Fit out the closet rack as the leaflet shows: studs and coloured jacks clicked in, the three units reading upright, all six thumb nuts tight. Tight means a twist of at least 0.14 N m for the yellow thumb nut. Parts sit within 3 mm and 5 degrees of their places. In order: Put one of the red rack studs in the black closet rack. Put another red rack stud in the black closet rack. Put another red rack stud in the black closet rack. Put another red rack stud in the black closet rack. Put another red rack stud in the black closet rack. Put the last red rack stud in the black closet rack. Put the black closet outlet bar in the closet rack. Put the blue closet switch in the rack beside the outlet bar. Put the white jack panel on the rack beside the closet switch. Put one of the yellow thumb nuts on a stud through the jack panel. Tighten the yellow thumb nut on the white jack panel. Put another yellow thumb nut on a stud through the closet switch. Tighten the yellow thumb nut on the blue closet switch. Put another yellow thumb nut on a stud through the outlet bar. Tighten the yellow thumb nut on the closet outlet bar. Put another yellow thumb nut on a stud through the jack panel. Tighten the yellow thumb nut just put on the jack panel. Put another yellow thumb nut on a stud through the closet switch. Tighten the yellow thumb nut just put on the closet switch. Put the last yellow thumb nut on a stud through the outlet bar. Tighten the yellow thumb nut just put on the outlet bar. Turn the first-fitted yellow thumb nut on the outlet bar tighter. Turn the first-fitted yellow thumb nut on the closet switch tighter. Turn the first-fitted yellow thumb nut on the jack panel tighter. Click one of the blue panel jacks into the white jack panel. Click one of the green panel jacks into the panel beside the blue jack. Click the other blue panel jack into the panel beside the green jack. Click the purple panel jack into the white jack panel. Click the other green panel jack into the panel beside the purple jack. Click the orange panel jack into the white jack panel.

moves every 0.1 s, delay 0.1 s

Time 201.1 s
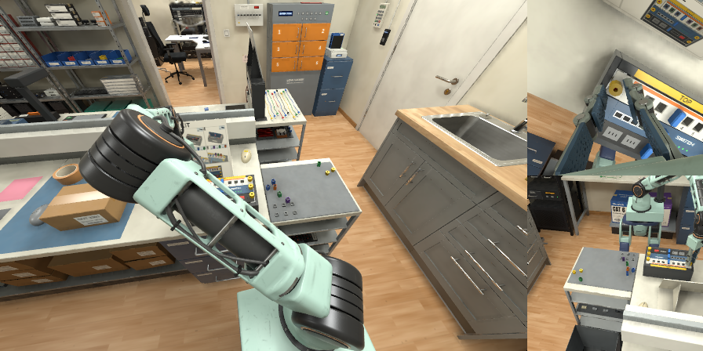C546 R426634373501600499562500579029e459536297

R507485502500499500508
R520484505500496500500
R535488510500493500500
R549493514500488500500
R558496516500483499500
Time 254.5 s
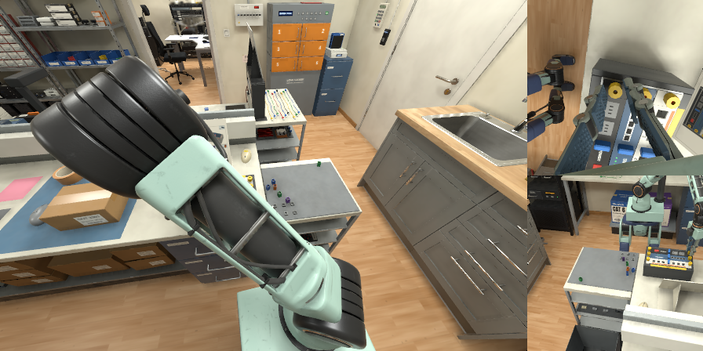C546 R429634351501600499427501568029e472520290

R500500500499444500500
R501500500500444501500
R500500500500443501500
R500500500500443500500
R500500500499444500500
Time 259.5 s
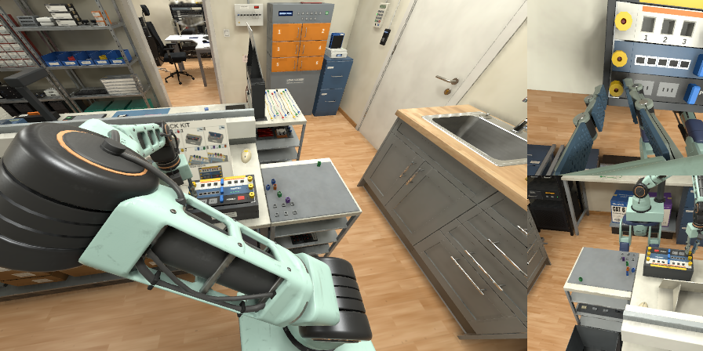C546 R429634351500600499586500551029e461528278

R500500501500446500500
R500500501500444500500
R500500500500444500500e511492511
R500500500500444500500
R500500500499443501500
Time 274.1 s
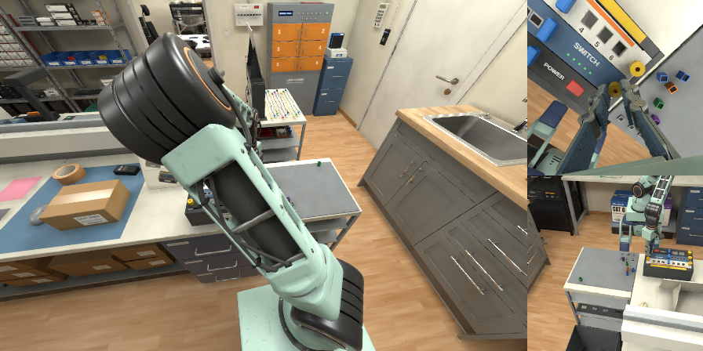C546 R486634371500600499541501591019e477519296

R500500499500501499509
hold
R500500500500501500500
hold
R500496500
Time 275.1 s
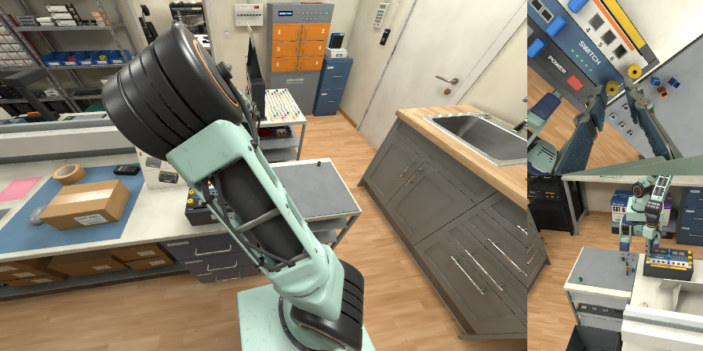C547 R485629373501600499516501599028e481517297

R499499508500451500500
R499500508500450500500
R499500508500450500500
R499500507500450501503
R499500507500450501500e511498509
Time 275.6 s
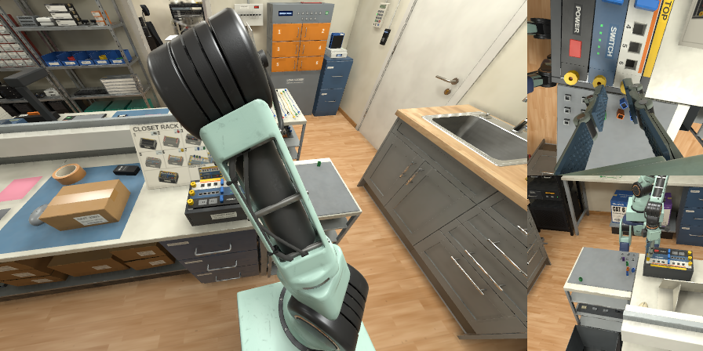C546 R485629378501600500430501572028e489515302

R499501508500449500500
R499505508500456500500
R499509508500468501500
R500511505500481500500
R500509502501492500469
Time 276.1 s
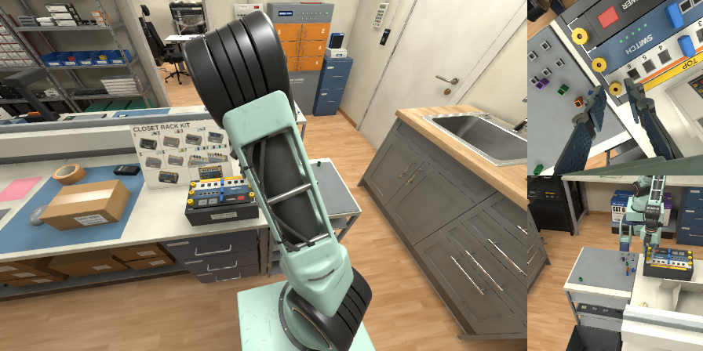C547 R484633381500600499401500510031e492516308

R500506500
hold
R500501500
hold
hold
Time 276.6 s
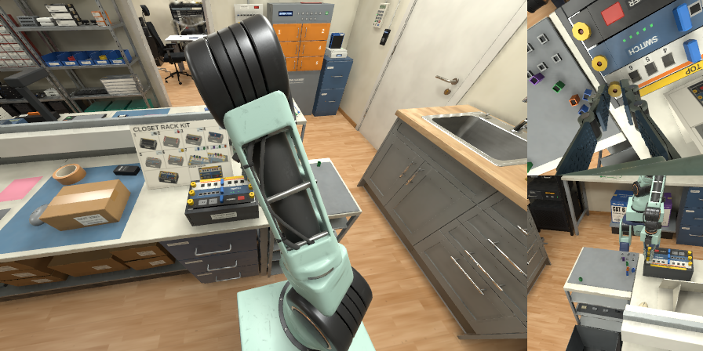C546 R484634382500600500400500508019e492516308

hold
R500501500499514500500
R500501500499534500500
R500501500500547500500
R500501500500551500500e481507495
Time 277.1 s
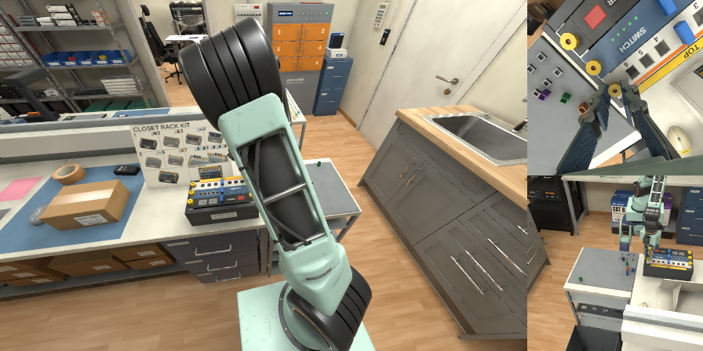C546 R484634382500600500412500548019e489517307

R500501500500552500500
R499501500500552499500
R499501500500552499500
R500501500500552500500
R500501500500552500500
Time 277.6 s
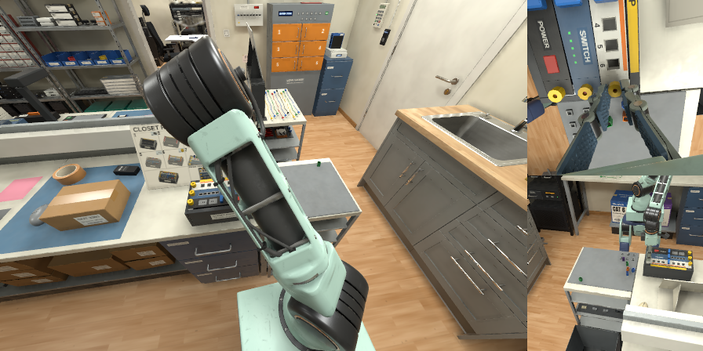C546 R484634382500600500490500599019e480521305

R500501500500551500500
R499501500500544500500e482512496
R499501500500532499500
R499501500500519499500
R500501500500508500500
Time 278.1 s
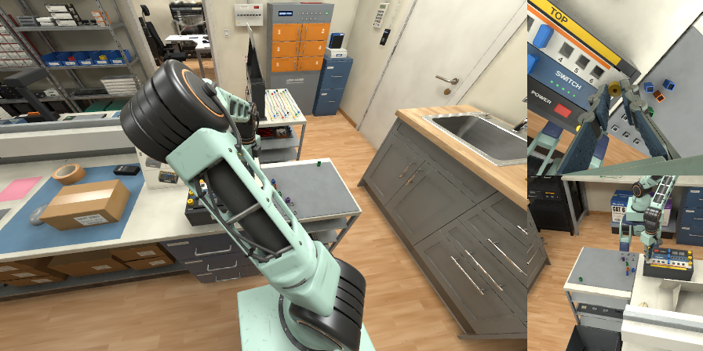C546 R484634382501600499553500585019e473526304

hold
hold
R500501500500501500510
R499501500500501500509
hold
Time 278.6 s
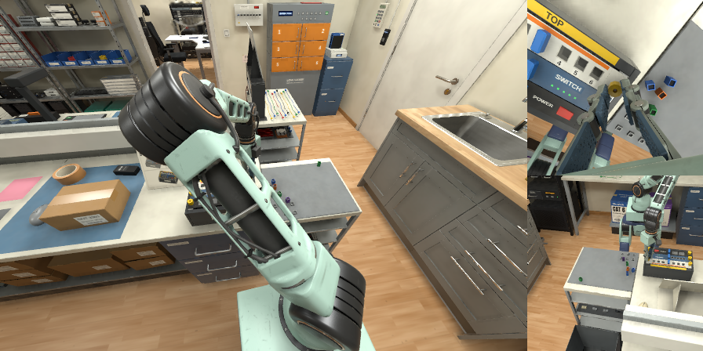C546 R484634382501600500555500583028e473526303

R500500500
R501498500
R500492500
R501488501500500500506
R509492504
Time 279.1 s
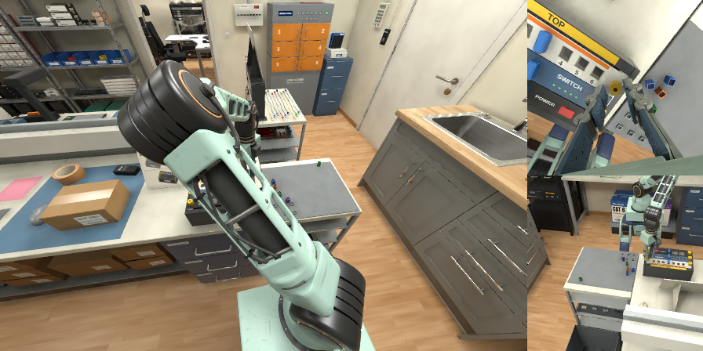C546 R484631382500600500555500583028e473525303

R519500508500501500500
R528512512500503500500
R533523514500504500500
R535532514500505499500
R540545515501505496500
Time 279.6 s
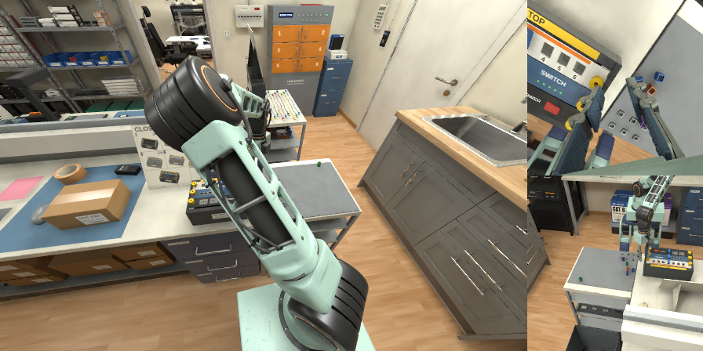C546 R494632387496600498558504581036e478526311

R497502503500500500500 B500500500
R497502503
R498502502501500498503
hold
R499502499
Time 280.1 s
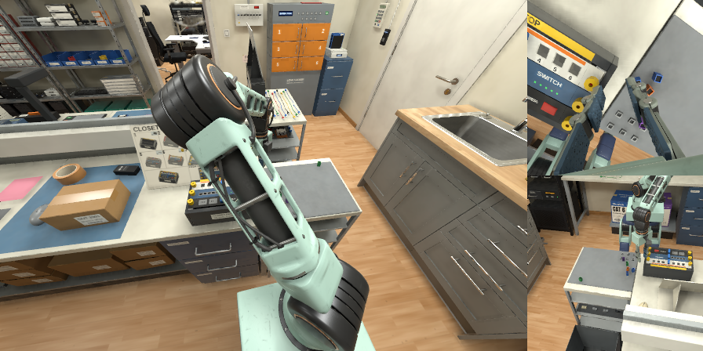C546 R493632387495600498558505581037e478526310

R499500499501499499497
R500496499
R502492500
R508492503
R514500505500501500500
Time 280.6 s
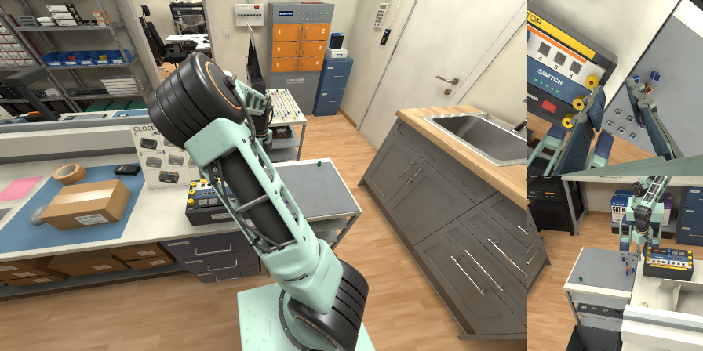C546 R494630387496600498558503582034e479525309

R518511506500502499500
R518522505501502498500
R515531504501502497500
R511535504502502497500
R506532503
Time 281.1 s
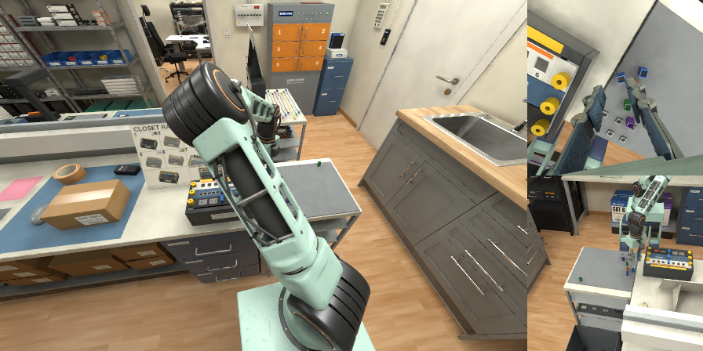C547 R502643389500600500561500579034e478530316

R504525500501501499500
R502516500
R500509500
R499504500
hold
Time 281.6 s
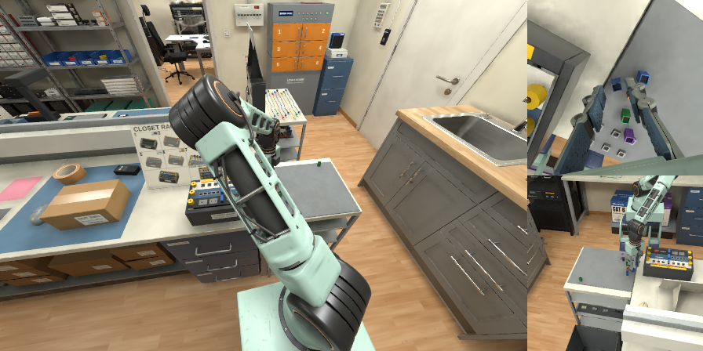C546 R503651389501600501562499579034e477534319

hold
R501504501500501500492
R502509501e497508506
R502512501499501500500
R501511501
R500507500
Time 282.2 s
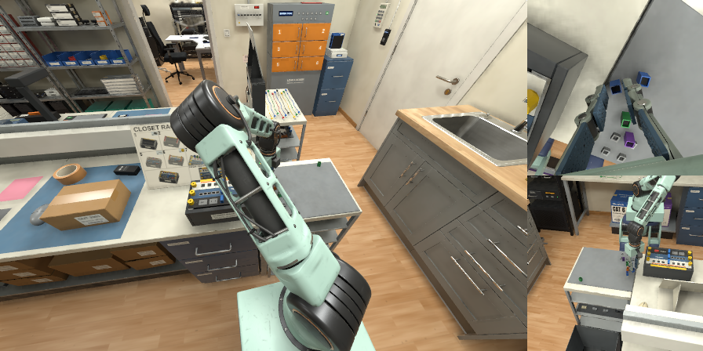C546 R504655390501600500563500578026e476537322

R500504500501500500474
hold
R499501500
hold
hold
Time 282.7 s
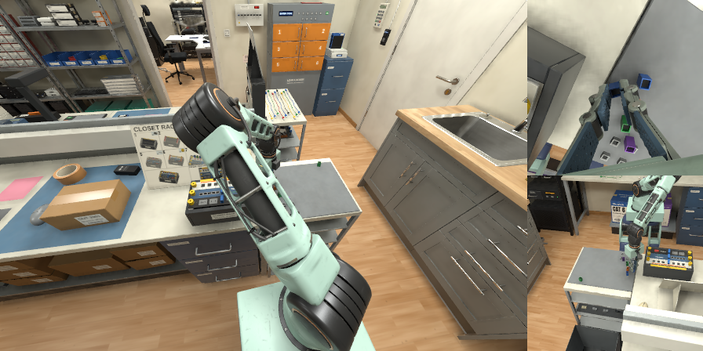C546 R504656390501600500563499578016e476537322

hold
R500499500
R500493500
R500484500
R497468499500496500500
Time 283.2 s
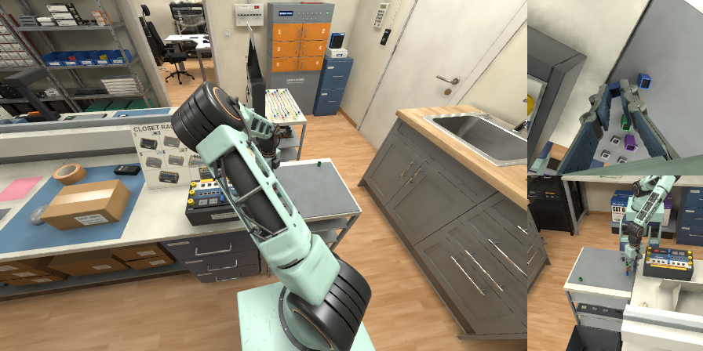C547 R504653390501600500563499578016e477536320

R493455498499492500500
R485447496499489500500
R476446495499487500500
R464451493499484500500
R454459491499482500500e495487474
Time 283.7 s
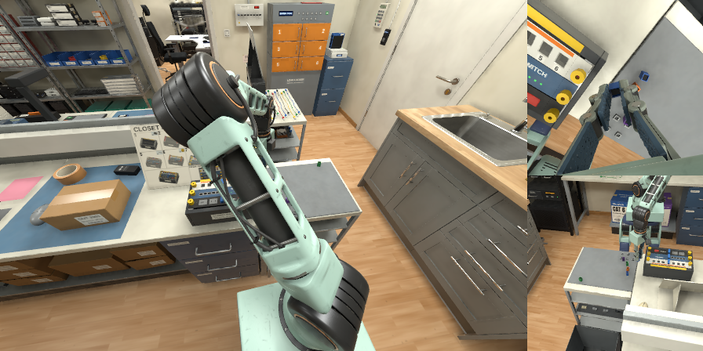C546 R493626388500600500544500590016e479523307

R446471489500482500500
R440482487500482500500
R438492487499482500500
R438499488499482500500
R440507488500483500500
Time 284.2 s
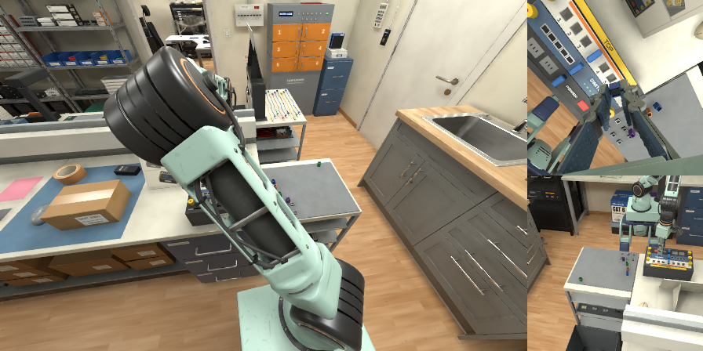C546 R461618381501600500511500599016e473523298

R442512488500485501500
R448516489500487501500e482516497
R458519491500490501500e483516498
R469519493500492501500
R479518496500495501500
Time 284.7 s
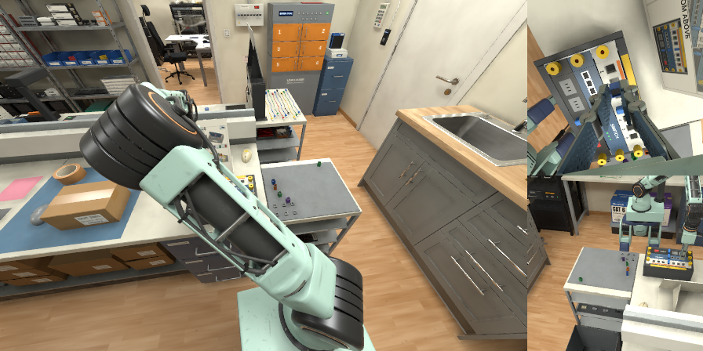C546 R436626376501600500489500599016e464531297

R489515498
R496511499
hold
R501501500
hold
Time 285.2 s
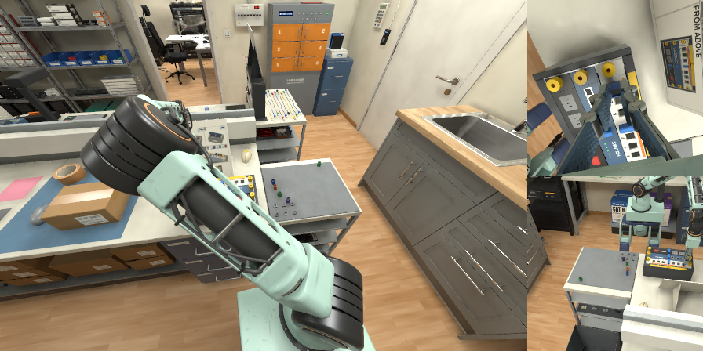C546 R433631375500600500487500599016e463533297

hold
R501501500
R502503500
R501505500
R500506500
R500507500
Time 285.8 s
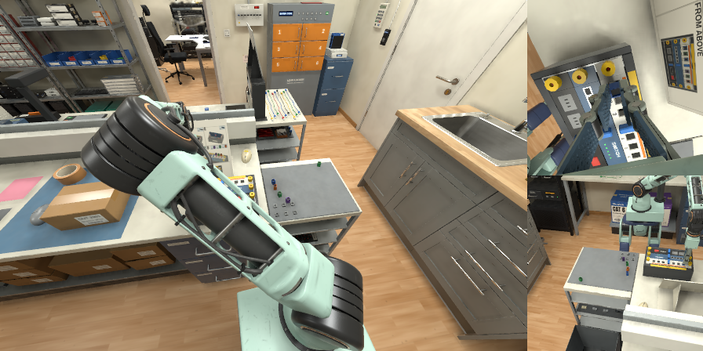C546 R434632375500600500487500599016e462533298

R500508500
R500509500
R500512500
R500512500
R500513500
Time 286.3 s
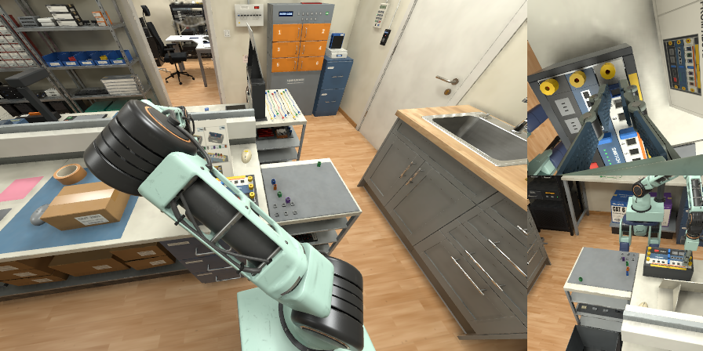C546 R434636376500600500487500599016e461534299

R500514500
R500512500
R500507500
R500504500
R500501500
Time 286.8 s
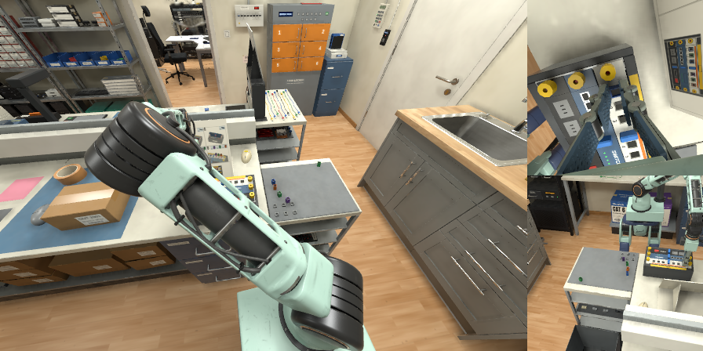C546 R434637375500600500487500599016e461534299

R500499501
hold
hold
R500499500500500500510
hold
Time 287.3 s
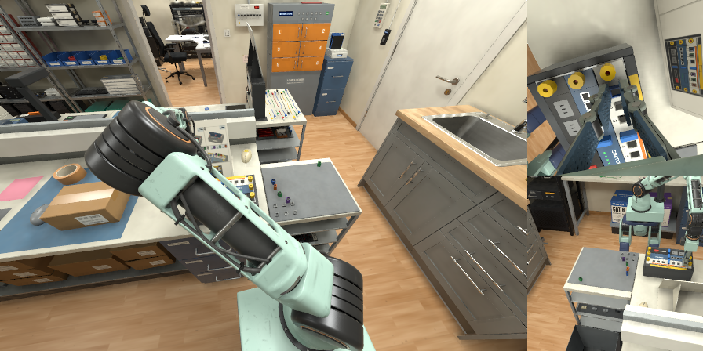C546 R434637375500600500487500599016e462534299

hold
hold
R500496500
R500489500
R508481501500499500508
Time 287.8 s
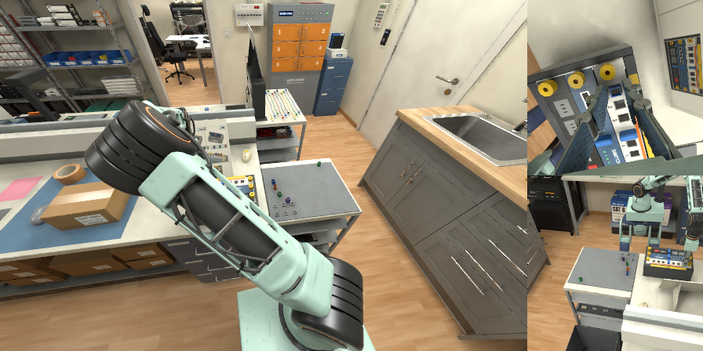C546 R434635375501600500487500599026e462533298

R522474502500498500500
R539474502500497500500
R553481502500496500500e523476495
R562489503500494500500e525478498
R565496504500494500500e526481502
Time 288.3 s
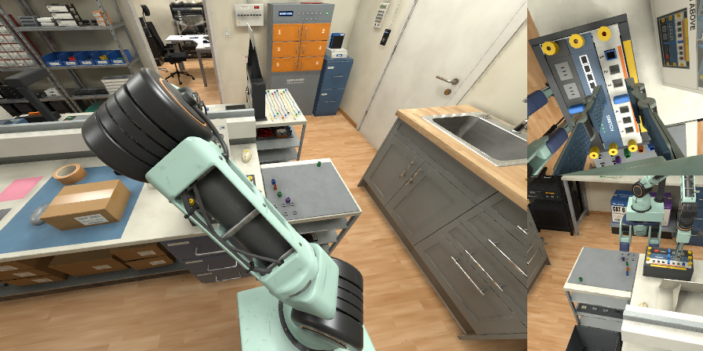C546 R453624376500600500482500598034e474522296

R565502504500494500500
R565506503500493499500
R563510503499492499500
R562514503499492499500
R561519504500493499500
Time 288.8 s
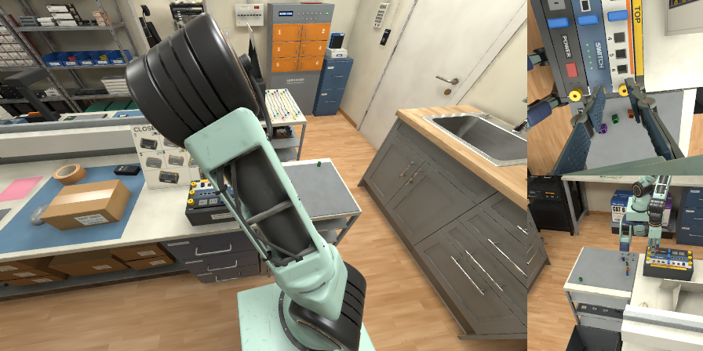C546 R488626378499600500468500595034e487515301

R559524503500494499500
R551528502500495499500e510507523
R541531502501495499500e507510523
R528531501501496500500
R518529501500498500500
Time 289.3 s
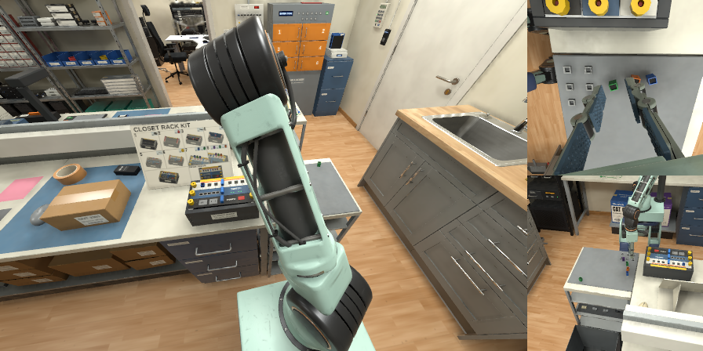C546 R515641379500600500458500591034e494519314

R509523501500499499500
R503515500
R500508500
R500503500
hold
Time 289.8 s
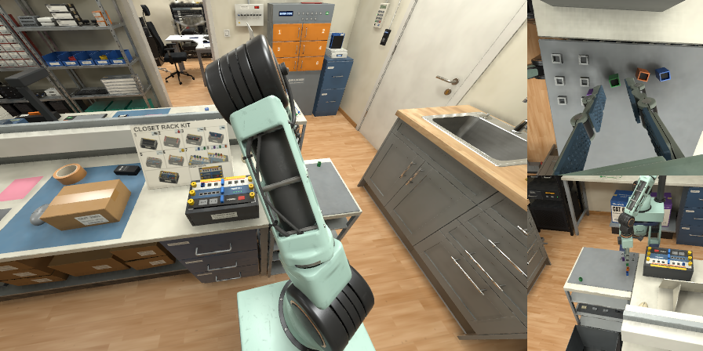C546 R518650379500600500457500590034e494522318

hold
hold
R500506500500499500492
R500511499
R500513499500499500500
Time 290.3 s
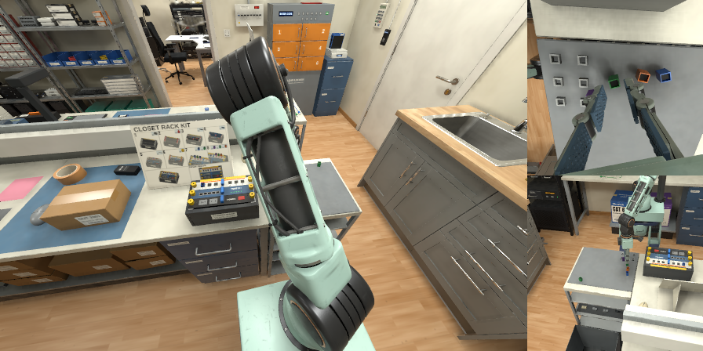C546 R518653379500600500456500590026e494523319

R500512500
R500509500
R500505500501500501474
R500502500
R500500500500500500500
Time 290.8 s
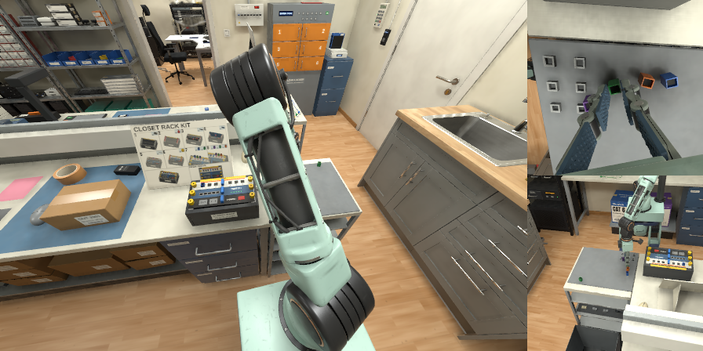C546 R518657379499600501456499590016e494524322

hold
hold
hold
R500499500
R500493500
R499484500
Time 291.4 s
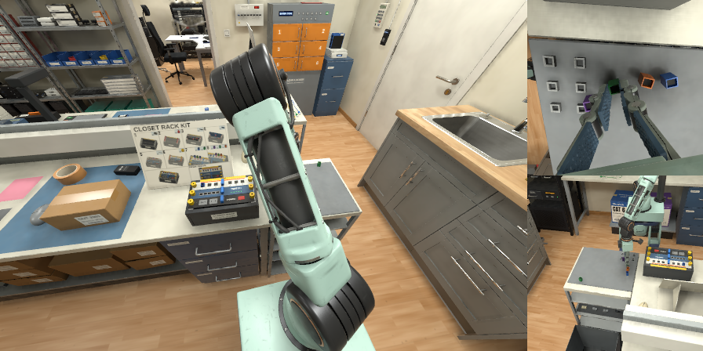C547 R518656379500600500456500590016e494524321

R495469500500501500500
R487456499500503500500
R475451498499505500500
R464452498499506499500e488487468
R454458499499506499500e485492471
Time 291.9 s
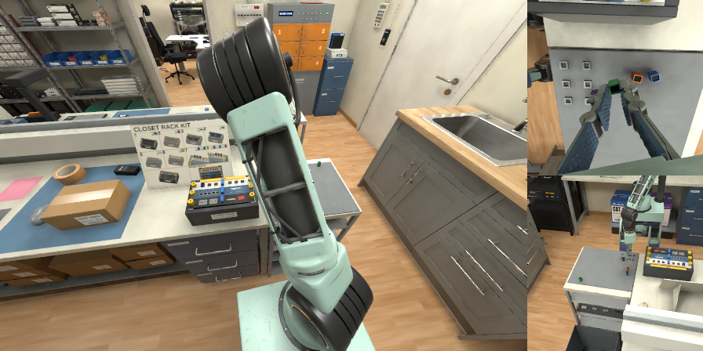C546 R510636379499600501461499592016e492515306

R446466498499507500500e485496476
R442474498500507500500e483500481
R439481497500507500500
R437488497500508500500
R436493498500507501500
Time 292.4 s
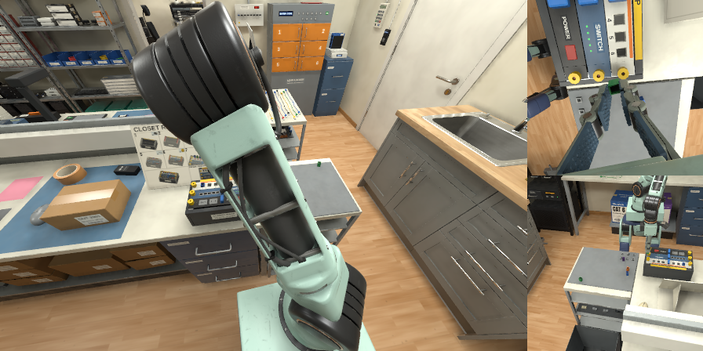C546 R481620378501600501473500596016e483516296

R436499497499506501500
R440505497500506501500
R447512498500506501500
R456516498500504501500
R470520499500503501500
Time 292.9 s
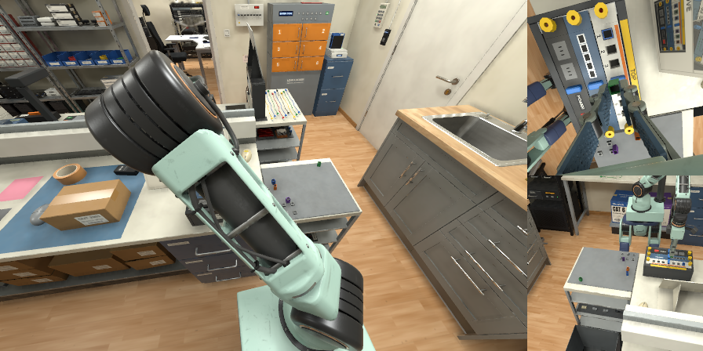C546 R449622376501600500484500599016e470525297

R482521499e485514501
R491517500e490510501
R497510500
R501505500
hold
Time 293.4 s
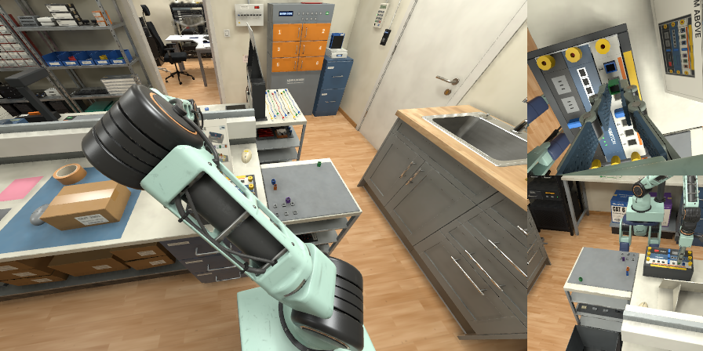C546 R442631376500600500486500599016e465530297

R500500500
hold
hold
R500501500
R499503500
R499505500
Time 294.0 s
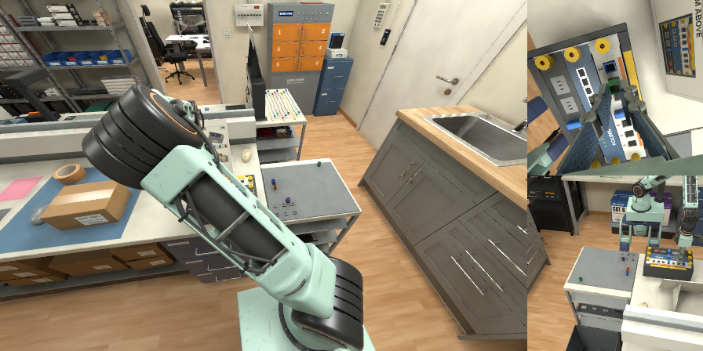C546 R442632376500600500486500599016e465530297

R500505500
R500507500
R500508500
R500509500
R500511500
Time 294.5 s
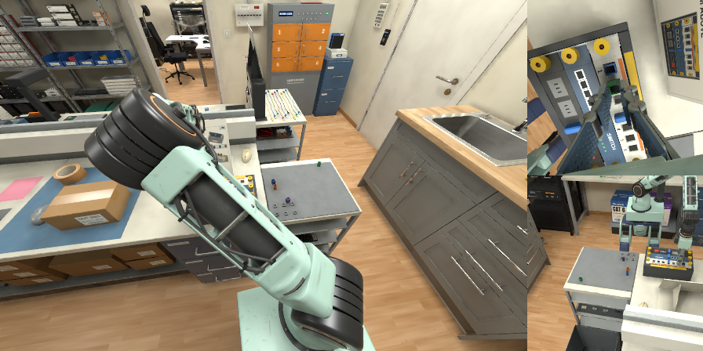C546 R442635376500600500486500599016e464531298

R499512501
R499512501
R499513500
hold
R500507500
